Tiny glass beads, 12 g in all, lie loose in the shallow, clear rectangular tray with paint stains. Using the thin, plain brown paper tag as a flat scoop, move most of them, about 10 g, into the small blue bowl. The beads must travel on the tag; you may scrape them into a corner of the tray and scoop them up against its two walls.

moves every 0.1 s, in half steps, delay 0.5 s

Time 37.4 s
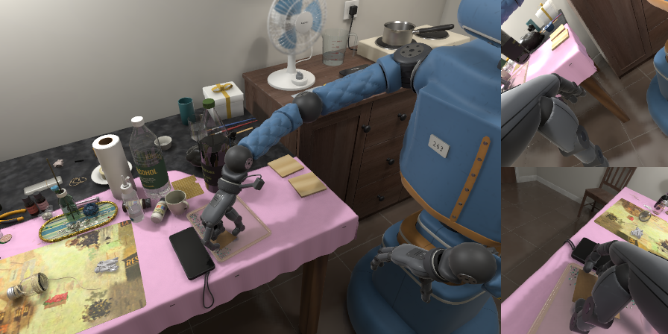C538 R473675390518596478417503445028t517517608i527577609m506545566r487541558e535623474 L581679363500600500552500415096t517513622i529394623m506393625r482393621e658646308

hold
hold
hold
hold
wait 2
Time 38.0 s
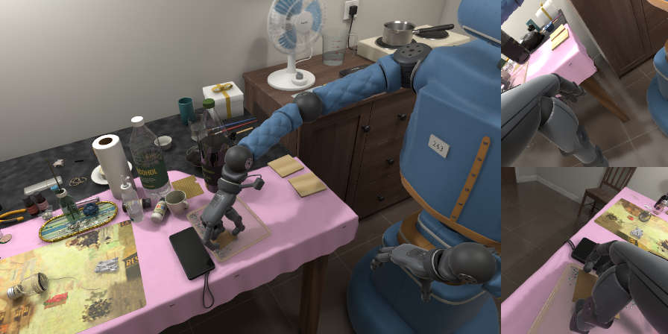C538 R473675390518596478417503445028t517517608i527577609m506545566r487541558e535623474 L581679363500600500552500415096t517513622i529394623m506393625r482393621e658646308

hold
hold
hold
hold
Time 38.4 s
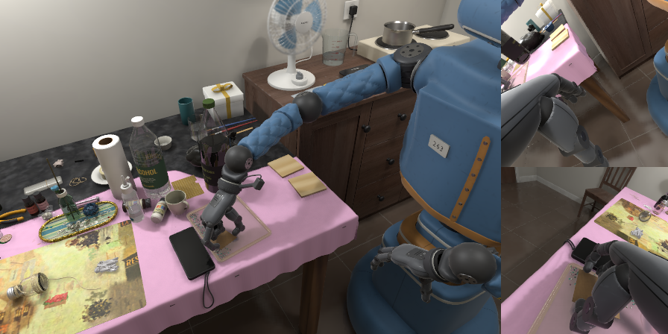C538 R473675390518596478417503445028t517517608i527577609m506545566r487541558e535623474 L581679363500600500552500415096t517513622i529394623m506393625r482393621e658646308

hold
hold
R497500513505496504500
R491504526511492509500
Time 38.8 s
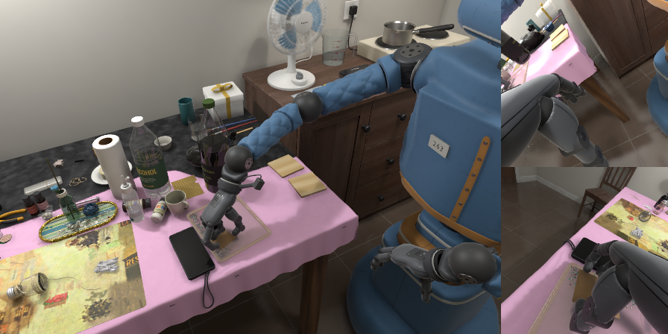C538 R473675390518596478417503445028t517517608i527577609m506545566r487541558e535623474 L581679363500600500552500415096t517513622i529394623m506393625r482393621e658646308

R484506534511494509500
R484504534508498506500
R482500534503500505500e496492507
R482498534
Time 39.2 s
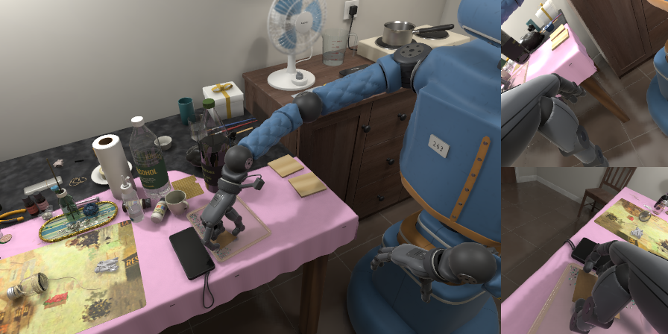C538 R473675390518596478417503444028t517517608i527577609m506545566r487541558e535623474 L581679363500600500552500415096t517513622i529394623m506393625r482393621e658646308

R479496534500504500500
R479498532500508500500
R478496529502514501500
R478496526502518501500
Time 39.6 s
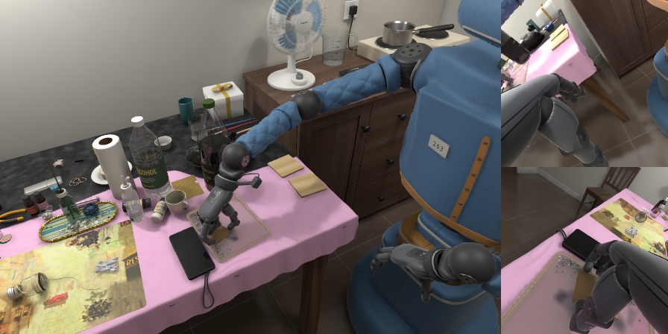C538 R469677397513598485419502441028t517517608i527577609m506545566r487541558e535623476 L581679363500600500552500415096t517513622i529394623m506393625r482393621e658646308

R479496519500518500500
R481498516500518500500
R484498513502516501500
R486496514502514501500
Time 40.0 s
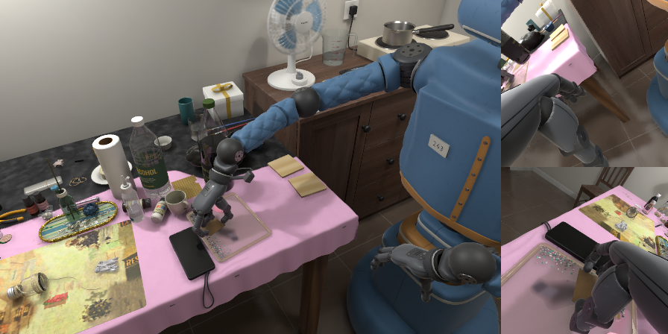C538 R464677404512598485417501445028t517517608i527577609m506545566r487541558e534622479 L581679363500600500552500415096t517513622i529394623m506393625r482393621e658646308

R494494508504510501500
R503496503500500500500
R502498501
hold
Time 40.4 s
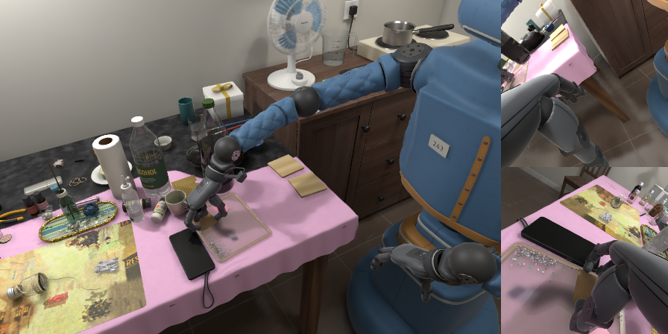C538 R459677408509598484410502457028t517517608i527577609m506545566r487541558e534621479 L581679363500600500552500415096t517513622i529394623m506393625r482393621e658646308

hold
hold
hold
hold
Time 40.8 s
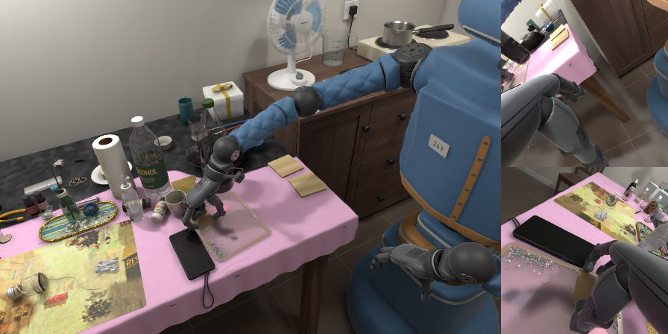C538 R458677408509598484409502459028t517517608i527577609m506545566r487541558e534621478 L581679363500600500552500415096t517513622i529394623m506393625r482393621e658646308

hold
hold
hold
hold
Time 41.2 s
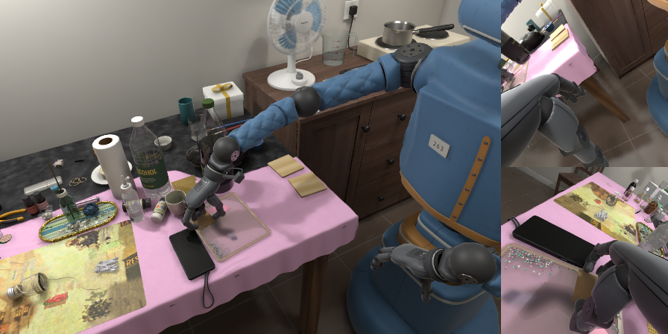C538 R458677408509598484409502459028t517517608i527577609m506545566r487541558e534621478 L581679362500600500552500415096t517513622i529394623m506393625r482393621e658646308

hold
hold
hold
hold
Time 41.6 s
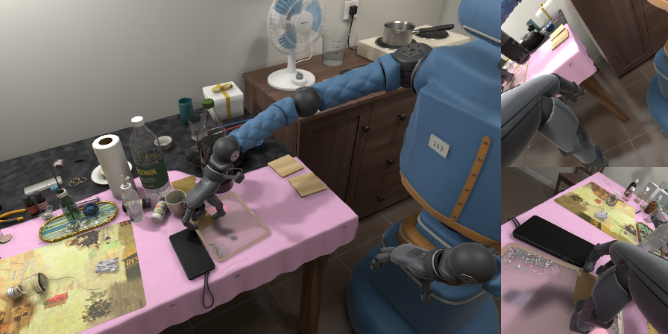C538 R458677408509598484409502459028t517517608i527577609m506545566r487541558e534621478 L581679363500600500552500415096t517513622i529394623m506393625r482393621e658646308

hold
hold
hold
hold
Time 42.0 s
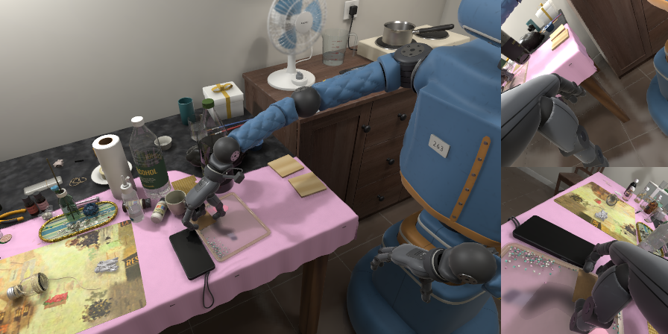C538 R458677408509598484409502459028t517517608i527577609m506545566r487541558e534621478 L581679363500600500552500415096t517513622i529394623m506393625r482393621e658646308

hold
hold
hold
hold
